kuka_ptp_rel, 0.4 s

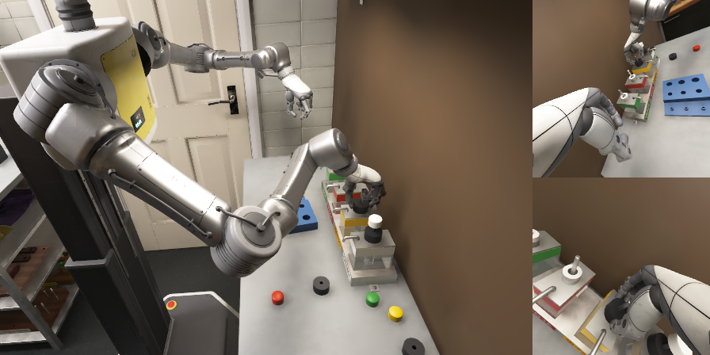R joints 47 27 -62 94 21 -73 65, 683 -43 1003, -1 1 -100, 99 12 -1, 36, tips 14 25 134, 26 77 136, 6 76 135, -11 44 66. L joints 16 67 -20 122 72 -61 -3, 550 345 1099, 0 0 -100, -71 71 -1, 6, tips 17 -34 123, 18 -67 124, 7 -46 80, -11 -43 71. Torso joints 922. Base. Camera 431 -769 1615, -1 82 -57, 100 -3 -7

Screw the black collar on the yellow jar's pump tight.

R: PTP_REL {A1 0.35, A2 -12.85, A3 4.69, A4 -11.30, A5 -9.37, A6 -23.68, A7 27.38}
R: GRIP(20.6)
R: SET_index({index_x -0.2, index_y -0.9, index_z -0.7})
R: SET_ring({ring_x 0.0, ring_y 1.1, ring_z -3.8})
L: PTP_REL {A1 0.05, A2 -0.01, A3 -0.02, A4 0.08, A5 -0.07, A6 -0.06, A7 0.12}
L: GRIP(5.9)
